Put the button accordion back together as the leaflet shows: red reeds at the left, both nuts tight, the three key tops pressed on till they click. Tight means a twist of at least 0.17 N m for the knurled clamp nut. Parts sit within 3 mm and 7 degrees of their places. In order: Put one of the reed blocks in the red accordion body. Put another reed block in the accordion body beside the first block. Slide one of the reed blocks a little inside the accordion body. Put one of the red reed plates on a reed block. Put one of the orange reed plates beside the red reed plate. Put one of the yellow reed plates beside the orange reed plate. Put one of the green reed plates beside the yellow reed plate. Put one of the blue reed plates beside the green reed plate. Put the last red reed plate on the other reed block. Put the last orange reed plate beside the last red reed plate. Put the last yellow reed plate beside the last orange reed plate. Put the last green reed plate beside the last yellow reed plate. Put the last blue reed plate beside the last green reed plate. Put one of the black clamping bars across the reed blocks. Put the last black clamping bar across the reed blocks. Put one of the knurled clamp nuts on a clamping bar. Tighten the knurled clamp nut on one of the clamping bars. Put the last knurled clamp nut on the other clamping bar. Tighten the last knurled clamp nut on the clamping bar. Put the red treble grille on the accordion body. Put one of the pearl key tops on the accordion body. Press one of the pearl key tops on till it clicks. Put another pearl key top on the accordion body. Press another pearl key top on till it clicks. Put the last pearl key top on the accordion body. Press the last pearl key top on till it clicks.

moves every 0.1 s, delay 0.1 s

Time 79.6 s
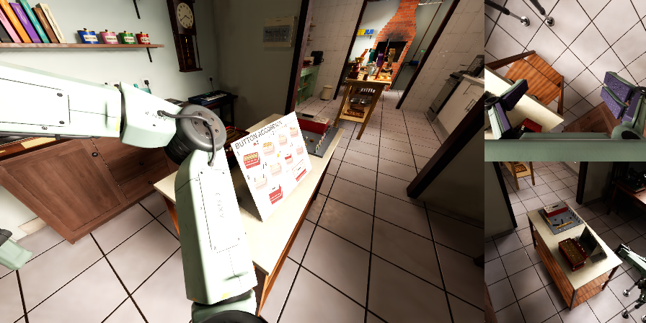C536 R410558271500600500401500487120e476536320

hold
R500497500
R500491500e500491500
R500482500e500482500
R500476500e500476500
R500474500e500476499
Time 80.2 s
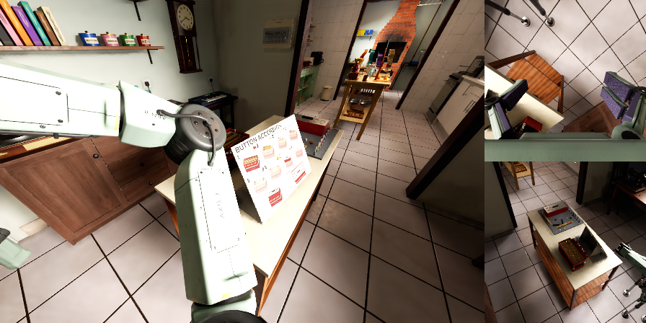C535 R410557271500600500401500487120e475537320

R500475500e500477499
R500480500e500480500
R500489500e501485502
hold
hold
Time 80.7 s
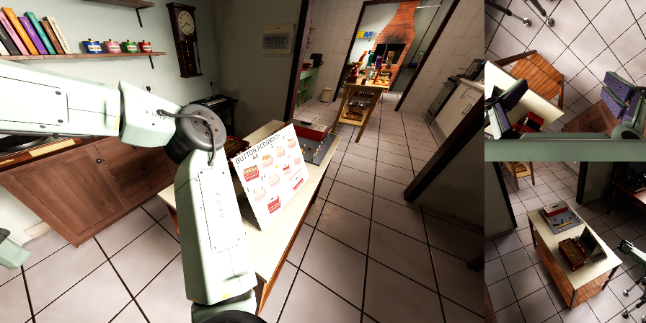C535 R410558271500600500401500487120e475537320

hold
hold
hold
B501501499
B503505496
B506510493
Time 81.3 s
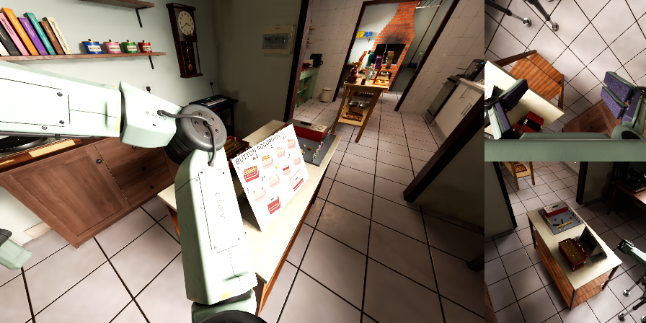C535 R410558271500600500401500487120e476536320

B509515489
B513520485
B516525480
B519529478
B521532475
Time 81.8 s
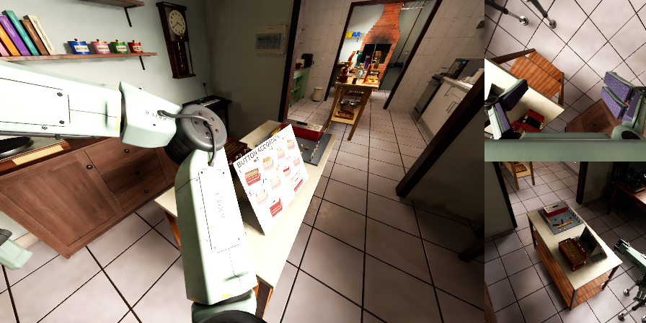C536 R410558271500600500401500487120e476536319

B523535473
B525538470
B526540469
B528542467
B528543467
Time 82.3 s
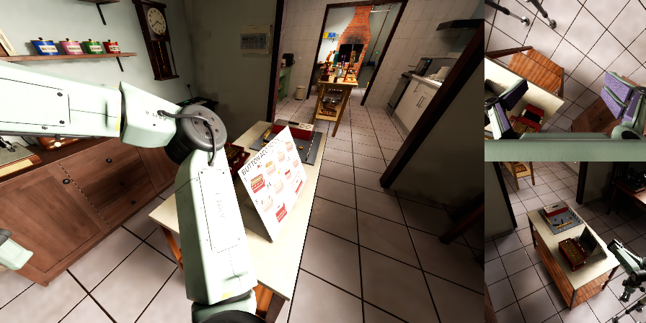C535 R410558271500600500401500487120e476536318

B529543466
B528542467
B528542467
B526540469
B524537471
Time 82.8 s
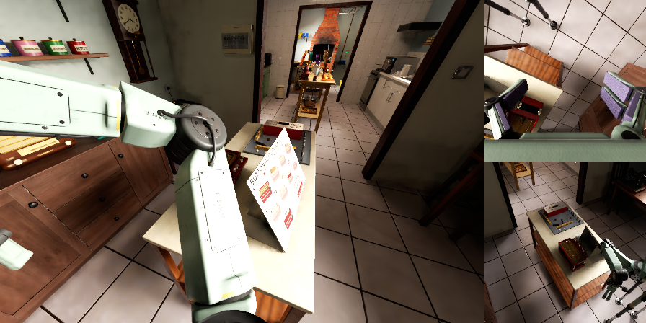C536 R410558271500600500401500487120e477536318

B523535472
B521532474
B518528479
B515523482
B512519485
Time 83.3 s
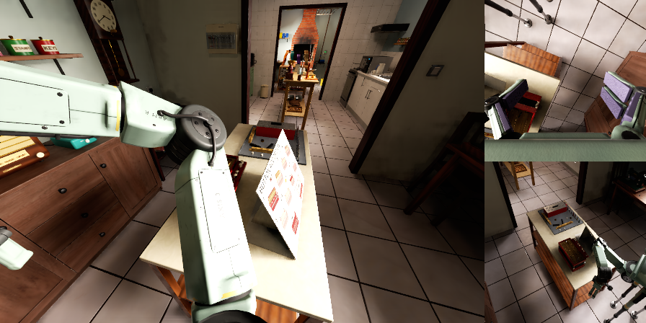C536 R410558271500600500401500487120e476536319

B509514489
B506510493
hold
B500503498
B501505497
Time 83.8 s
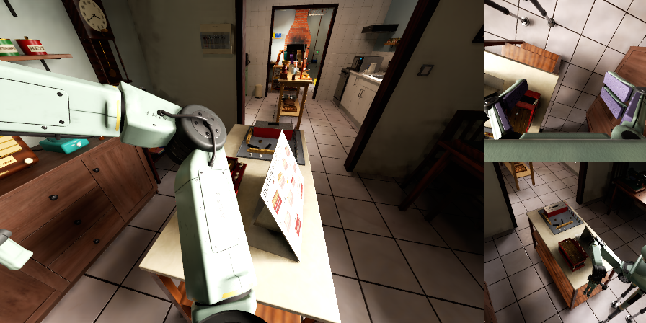C536 R410558271500600500401500487120e476536320

B502510493
B503515491
B503520488
B504525485
B505528483
